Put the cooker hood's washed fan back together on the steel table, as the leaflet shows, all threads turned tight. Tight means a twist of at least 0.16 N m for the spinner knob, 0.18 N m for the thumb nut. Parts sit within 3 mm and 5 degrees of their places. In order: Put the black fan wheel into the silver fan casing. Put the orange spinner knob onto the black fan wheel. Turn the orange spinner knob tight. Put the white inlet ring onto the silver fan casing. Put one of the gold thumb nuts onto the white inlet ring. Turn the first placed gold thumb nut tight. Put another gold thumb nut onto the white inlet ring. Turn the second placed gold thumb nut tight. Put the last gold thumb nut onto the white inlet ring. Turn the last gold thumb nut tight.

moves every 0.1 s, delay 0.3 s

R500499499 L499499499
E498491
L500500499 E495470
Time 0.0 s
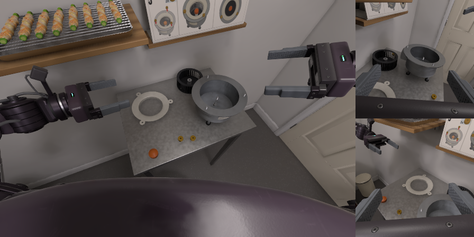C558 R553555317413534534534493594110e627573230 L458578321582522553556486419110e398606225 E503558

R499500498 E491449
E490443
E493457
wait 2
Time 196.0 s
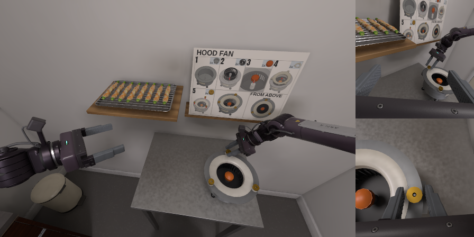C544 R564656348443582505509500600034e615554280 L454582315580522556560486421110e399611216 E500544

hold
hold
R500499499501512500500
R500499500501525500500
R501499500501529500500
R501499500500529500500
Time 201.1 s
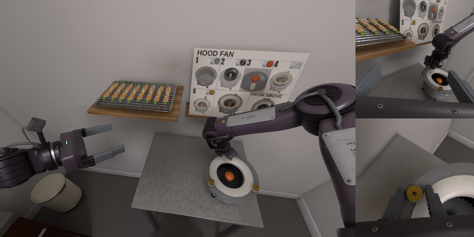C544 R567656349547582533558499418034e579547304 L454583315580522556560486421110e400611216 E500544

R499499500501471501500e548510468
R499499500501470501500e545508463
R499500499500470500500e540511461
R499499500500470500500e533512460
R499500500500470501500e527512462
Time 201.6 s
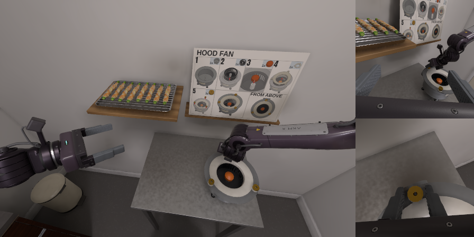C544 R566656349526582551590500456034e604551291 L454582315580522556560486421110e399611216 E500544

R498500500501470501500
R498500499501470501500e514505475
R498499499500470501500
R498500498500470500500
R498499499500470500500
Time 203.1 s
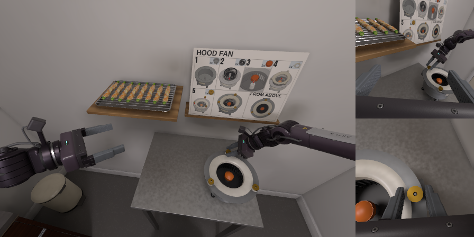C544 R564656349445582516528500596034e619555274 L454582315579522556560486421110e399611216 E500544

hold
hold
hold
hold
hold
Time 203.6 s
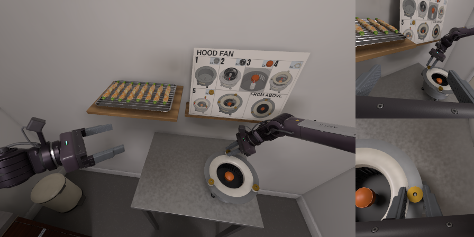C544 R564656348443582505509500600024e615554280 L454582315580522556560486421110e399611216 E500544

hold
R499500499500512500500
R500500500500524500500
R500500500500529500500
R500500500500530500500
R500500500500529500500
R500500500500529500500
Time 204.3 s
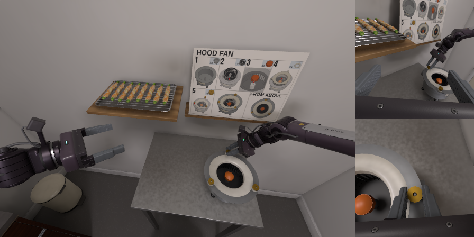C544 R564656349445582515526500597023e618555276 L454582315580522556560486421110e399611216 E500544

R501500500500530500500
R501500500500529500500
R501500500500529500500e500501500
R501500500500530500500
R501500500500529500500
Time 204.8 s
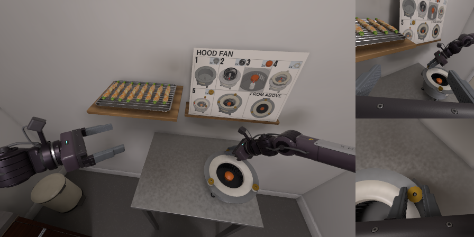C544 R565656350461582542574500567023e624558266 L454582315580522556560486421110e399611217 E500544

R501500499500529500500
R501500499500529500500
R501500499500529500500
R501500499500529500500
R501500499500529500500e478508531
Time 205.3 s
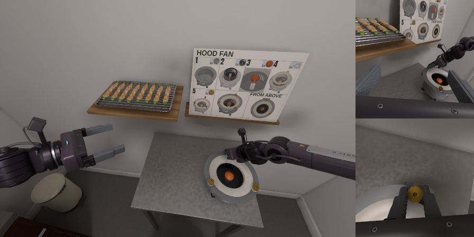C544 R566656350487582556597500523023e623560267 L454582315580522556560486421110e399611216 E500544

R501501498500529500500
R501501498500529500500
R501501498500529500500
R501501498500529500500e464514529
R501501497500530500500e460502531
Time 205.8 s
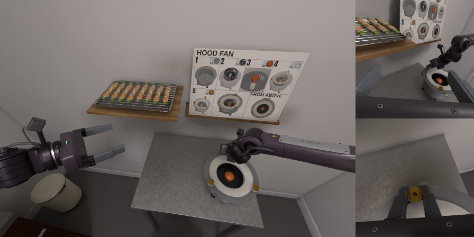C544 R567656349521582553593500463023e614564281 L454582315580522556560486421110e399611216 E500544

R500502497499529500500e457484533
R500502496499529500500e453472532
R501501496499530500500e453473526
R501501496499530500500e456478519
R501501496500530500500e458485514
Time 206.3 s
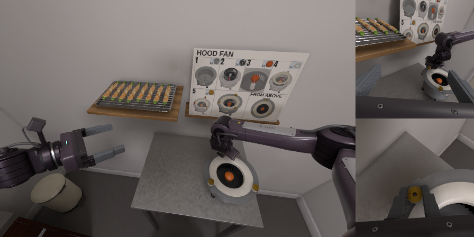C544 R567656349546582534559500420023e594566297 L454582315580522556560486421110e399611216 E500544

R500501496500529500500e459493511
R500501496500527500500e463498508
R500501497500517501500e478500504
hold
hold
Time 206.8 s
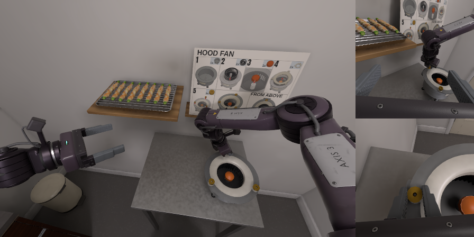C544 R568656348557582507512500401023e571555307 L454582315580522556560486421110e399611216 E500544

hold
R500501498500500501511
hold
hold
hold
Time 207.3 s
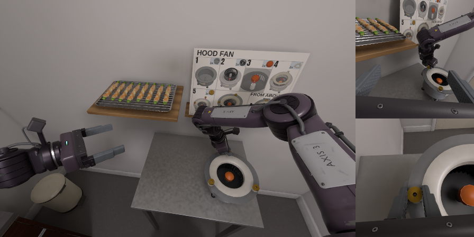C544 R568656348558582496492500400023e566555307 L454583315580522556560486421110e399611216 E500544

hold
hold
R501499499500494500500
R501499499500482500500
R501499500500473500500
R501499500500470500500
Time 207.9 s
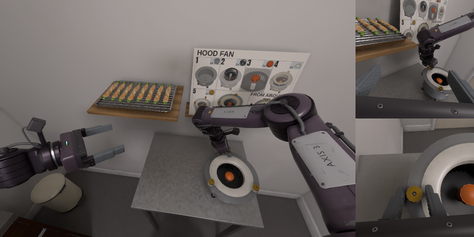C544 R568656348557582496492500400034e566555307 L454583315580522556560486421110e400611216 E500544

R501500500500471500500
R501500500500471500500e523490493
R500500500500471501500e532497490
R500500500500471501500e541504485
R500500500500471500500e546511479
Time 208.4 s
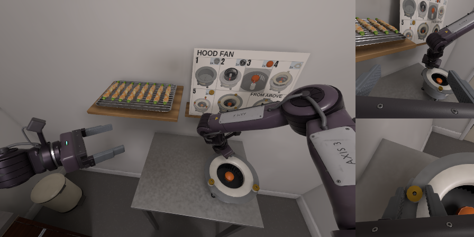C544 R567656349553582521538500407034e575548306 L454582315580522556560486421110e400611216 E500544

R501500500500471500500e547512476
R501499500501471500500e546509471
R499500500501470501500e546509464
R498499500500470501500e543510461
R499499500500470500500e537513459
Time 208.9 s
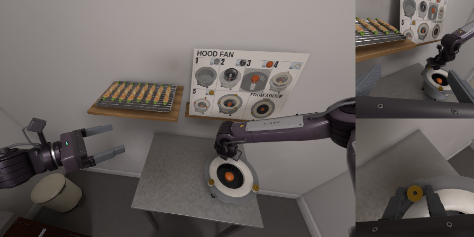C544 R567657349534582546581499441034e597550296 L454583315580522556560486421110e399611216 E500544

R499500500500470500500e531512462
R499500500500470501500e524507467
R498500499500470501500
R497499500501470501500e512505478
R498499500501470501500
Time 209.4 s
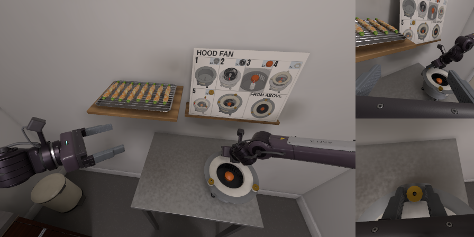C544 R566656350505582557600499493034e618556276 L454582315580522556560486421110e399611216 E500544

R499500498500470501500
R498499498500470500500
R498499498500471500500
R498499498500471500500
R499499498500471500500
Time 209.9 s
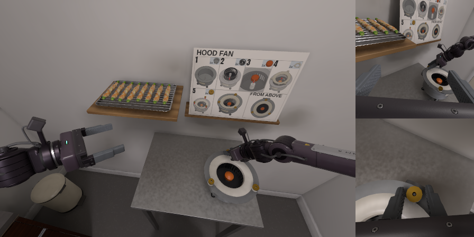C544 R565656350476582552590500543034e624557266 L454582315580522556560486421110e399611217 E500544

R499499498500471500500
R499500497499471500500
R499499497500471500500
R499499497500471500500
R499499498500477500466
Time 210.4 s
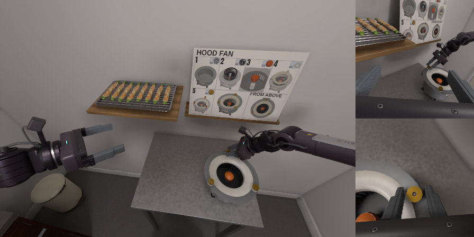C544 R565656349450582529549499587034e622555270 L454582315580522556560486421110e399611216 E500544

hold
R500499498500498500500
hold
hold
hold
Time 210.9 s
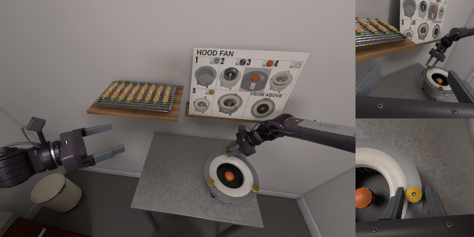C544 R565656348443582505508500600034e615553280 L454582315580522556560486421110e399611216 E500544

hold
hold
R500500499500513500500
R500500500500525500500
R501500500500529500500
R501500500500529500500
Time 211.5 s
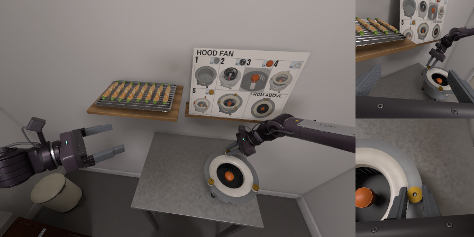C544 R564656348443582506510500599023e615553281 L454582315580522556560486421110e399611216 E500544

R501500500500529500500
R501500500500529500500
R501500500500530500500
R501500500500530500500
R501500500500529500500
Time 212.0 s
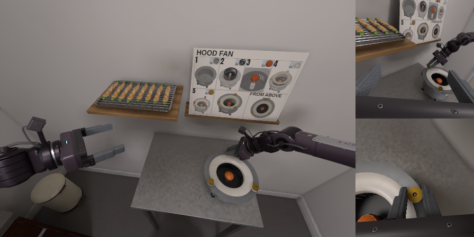C544 R565656350455582535561500579023e623557269 L454582315580522556560486421110e399611217 E500544

R501500500500529500500
R501500500500529500500
R501500499500529500500
R501500499500529500500e489503520
R501500499500529500500
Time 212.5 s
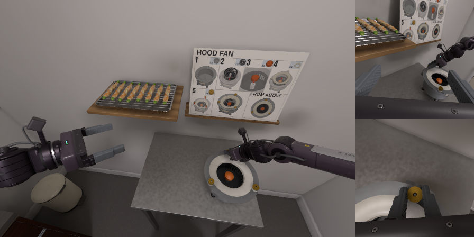C544 R565656350481582554594500534023e624559265 L454582315580522556560486421110e399611217 E500544

R501500499500529500500
R501500499500529500500
R501500498500529500500
R501500498500529500500
R501500498500529500500
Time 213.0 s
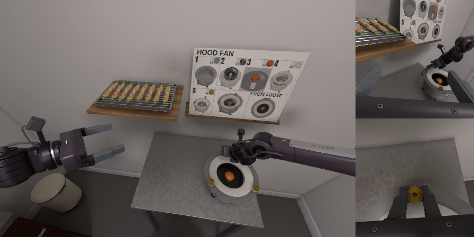C544 R566656349509582557599500484023e619562274 L454582315580522556560486421110e399611216 E500544

R501500498500529500500e463511530
R501501497500529500500e460500531
R500501497499529501500e458484532
R500501497499529501500e453470532
R501501496499529500500e451471527
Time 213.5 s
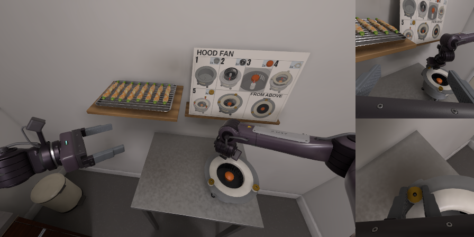C544 R567656349540582541572500430023e603570290 L454582315580522556560486421110e399611216 E500544

R501501496499530500500e456479519
R501501496499530500500e458488514
R500501496499529500500e460493510
R500501496500527500500e465496506
R500501497500517501500e477500505
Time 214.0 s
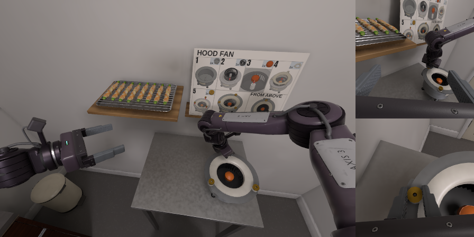C544 R568656349556582514523500403023e580558304 L454583315580522556560486421110e400611216 E500544

hold
hold
hold
R500501498500500501511
hold
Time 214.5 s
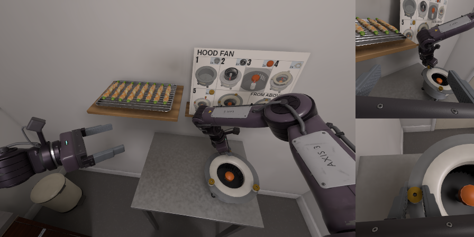C544 R568656348558582496492500400023e566555307 L454582315580522556560486421110e399611216 E500544

hold
hold
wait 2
R501499499500498500500
R501499499500488500500
R501499500500476500500
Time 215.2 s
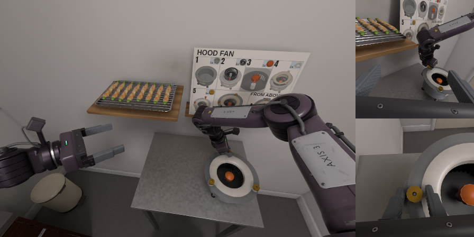C544 R568656348557582496492500400034e566555307 L454582315580522556560486421110e399611216 E500544

R501499500500471500500
R501499500500471500500
R501499500500471500500
R501500500500471501500e527492492
R500500500500471501500e538501487
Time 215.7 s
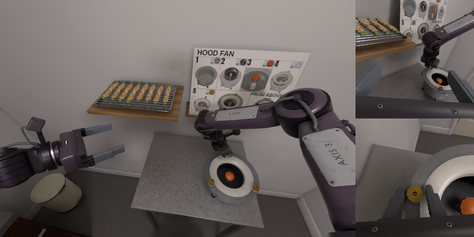C544 R568656348557582509516500401034e572551306 L454582315580522556560486421110e400611216 E500544

R500500500500471500500e542509484
R500500500500471500500e545511479
R500500500500471501500e549512472
R500499500501471501500e548510466
R499500500501470500500e544511463
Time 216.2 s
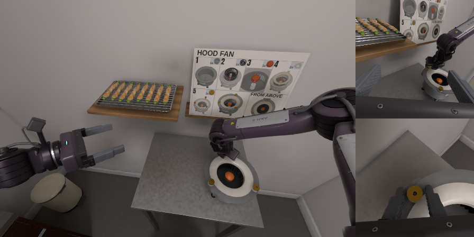C544 R567656349541582540570500429034e589548301 L454582315580522556560486421110e400611216 E500544

R498499500500470500500e538510462
R499500499500470501500e533510460
R498499500500470501500e528510463
R498499500501470501500
R498500499501470501500e513503477
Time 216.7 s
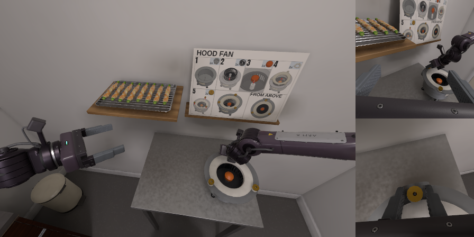C544 R566656349514582555597499477034e613554283 L454582315580522556560486421110e399611216 E500544

R498500499500470500500
R499499499500470500500
R498499499500470501500
R498500498500471501500
R499499498500471500500
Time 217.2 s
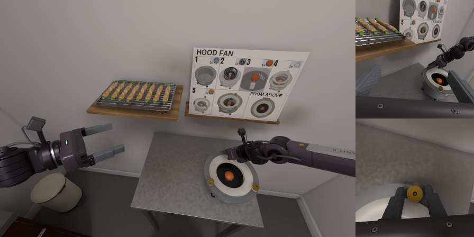C544 R565656350482582554595499532034e623556268 L454582315580522556560486421110e399611217 E500544

R499499497500470500500
R498499498500470500500e493503513 Le500500501
R499500497500471500500
R499500497500471500500
R499499498500471500500
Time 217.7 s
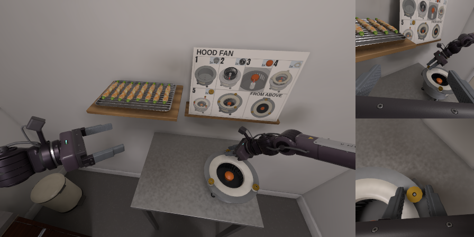C544 R565656349458582539567500574034e623555268 L454582315580522556560486421110e399611217 E500544

R499498498500473500466
R499498498500483500500
hold
hold
hold
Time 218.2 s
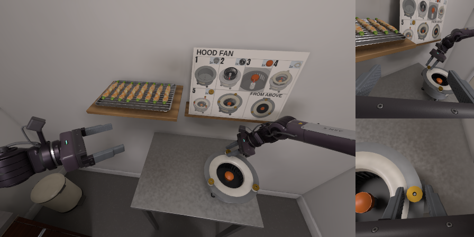C544 R564656348443582508513500599034e616554279 L454582315580522556560486421110e399611217 E500544

hold
hold
hold
R501500499500513500500
R501500500500525500500
R501500500500529500500
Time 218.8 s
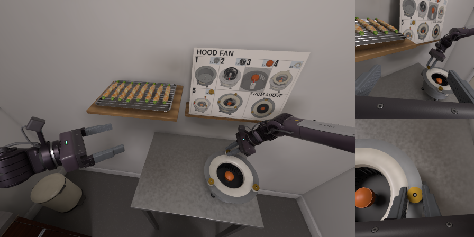C544 R564656348443582504508500600023e614554281 L454582315580522556560486421110e399611216 E500544

R501500500500529500500
R501500500500530500500
R501500500500530500500
R501500500500529500500
R502500499500529500500e502502495
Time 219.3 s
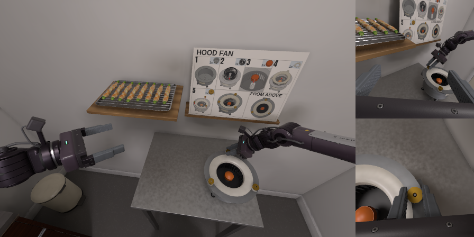C544 R564656349449582527547500588023e622557271 L454582315580522556560486421110e399611217 E500544

R502500499500529500500
R502500499500529500500
R502500499500529500500
R502500499500529500500
R501500499500529500500
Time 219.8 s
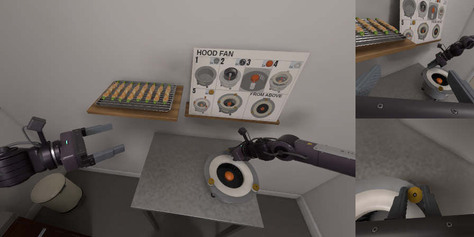C544 R565656350471582550587500550023e625558265 L454582315580522556560486421110e399611217 E500544

R501500498500529500500
R501500498499529500500e482506528
R501500498499529500500
R501500498500529500500
R501500498500529500500
